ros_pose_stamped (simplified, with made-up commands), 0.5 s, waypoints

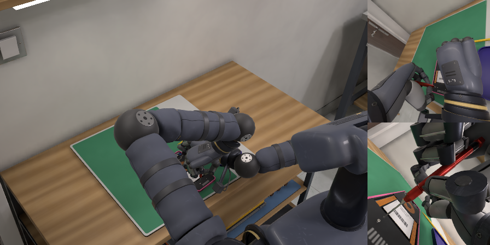R 608 68 836, 73 24 -64, 46 51 73, 0, tips 35 65 102, 20 42 63, 5 40 64, -10 38 59, -22 37 55. L 467 81 855, -7 -1 -100, -49 -87 5, 0, tips 17 -34 106, 19 -54 109, 6 -45 62, -10 -43 56, -22 -42 51. Base. Camera -283 470 1796, 69 -31 -66, -39 -92 2
right_pose: {position: {x: 0.6084, y: 0.0680, z: 0.8361}, orientation: {x: 0.395, y: 0.814, z: 0.297, w: 0.306}}
right_gripper: {position: 0.0000}
right_thumb: {thumb_x: 0.0346, thumb_y: 0.0650, thumb_z: 0.1022}
right_index: {index_x: 0.0201, index_y: 0.0423, index_z: 0.0633}
right_middle: {middle_x: 0.0054, middle_y: 0.0403, middle_z: 0.0643}
right_ring: {ring_x: -0.0097, ring_y: 0.0380, ring_z: 0.0588}
right_little: {little_x: -0.0220, little_y: 0.0373, little_z: 0.0545}
left_pose: {position: {x: 0.4669, y: 0.0811, z: 0.8553}, orientation: {x: 0.967, y: -0.253, z: -0.034, w: 0.016}}
left_gripper: {position: 0.0003}
left_thumb: {thumb_x: 0.0173, thumb_y: -0.0343, thumb_z: 0.1063}
left_index: {index_x: 0.0187, index_y: -0.0539, index_z: 0.1085}
left_middle: {middle_x: 0.0060, middle_y: -0.0454, middle_z: 0.0625}
left_ring: {ring_x: -0.0098, ring_y: -0.0430, ring_z: 0.0563}
left_little: {little_x: -0.0216, little_y: -0.0415, little_z: 0.0507}
base: {forward: 0.0000, left: 0.0000, turn_left: 0.000}

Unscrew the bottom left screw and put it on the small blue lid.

right_pose: {position: {x: 0.6083, y: 0.0681, z: 0.8360}, orientation: {x: 0.393, y: 0.814, z: 0.297, w: 0.308}}
right_thumb: {thumb_x: 0.0345, thumb_y: 0.0652, thumb_z: 0.1022}
right_index: {index_x: 0.0202, index_y: 0.0418, index_z: 0.0640}
right_middle: {middle_x: 0.0054, middle_y: 0.0400, middle_z: 0.0642}
right_ring: {ring_x: -0.0097, ring_y: 0.0380, ring_z: 0.0587}
right_little: {little_x: -0.0217, little_y: 0.0373, little_z: 0.0556}
left_pose: {position: {x: 0.4713, y: 0.0816, z: 0.8580}, orientation: {x: 0.766, y: -0.642, z: -0.036, w: 0.002}}
left_gripper: {position: 0.0000}
left_thumb: {thumb_x: 0.0179, thumb_y: -0.0388, thumb_z: 0.1034}
left_index: {index_x: 0.0198, index_y: -0.0479, index_z: 0.1045}
left_middle: {middle_x: 0.0066, middle_y: -0.0450, middle_z: 0.0628}
left_ring: {ring_x: -0.0100, ring_y: -0.0424, ring_z: 0.0576}
left_little: {little_x: -0.0217, little_y: -0.0416, little_z: 0.0517}
base: {forward: 0.0000, left: 0.0000, turn_left: -0.001}
